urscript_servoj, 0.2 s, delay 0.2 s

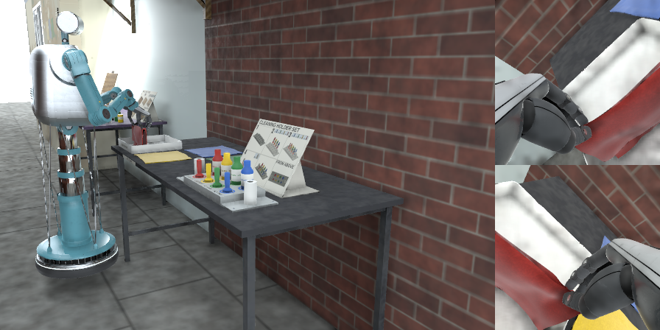R joints 16 12 -40 112 -6 -87 42, 422 -89 143, 0 0 -100, 100 -1 0, 2, tips 17 40 123, 22 57 125, 4 57 125. L joints 15 16 -38 114 -3 -85 40, 423 110 144, 0 0 -100, -100 0 0, 1, tips 16 -42 122, 20 -58 125, 4 -56 124. Torso joints 438. Base. Camera -420 -2751 532, 49 84 -22, 86 -51 0
servoj([0.2745, 0.2149, -0.6931, 1.9563, -0.1129, -1.5104, 0.7265]) # right
rq_move(249) # right
set_thumb([0.017, 0.040, 0.123]) # right
set_index([0.022, 0.057, 0.125]) # right
set_middle([0.004, 0.057, 0.125]) # right
servoj([0.2631, 0.2767, -0.6584, 1.9898, -0.0542, -1.4870, 0.7053]) # left
rq_move(253) # left
set_thumb([0.016, -0.042, 0.122]) # left
set_index([0.020, -0.058, 0.125]) # left
set_middle([0.004, -0.056, 0.124]) # left
set_torso([0.438])
set_base([0.000, 0.000, 0.0000])

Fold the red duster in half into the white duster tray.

servoj([0.3001, 0.2019, -0.6844, 1.8317, -0.1062, -1.4056, 0.7272]) # right
rq_move(255) # right
set_thumb([0.018, 0.061, 0.114]) # right
set_index([0.020, 0.040, 0.118]) # right
set_middle([0.004, 0.049, 0.121]) # right
servoj([0.2895, 0.2605, -0.6555, 1.8620, -0.0526, -1.3848, 0.7020]) # left
rq_move(255) # left
set_thumb([0.018, -0.062, 0.113]) # left
set_index([0.020, -0.041, 0.118]) # left
set_middle([0.004, -0.051, 0.122]) # left
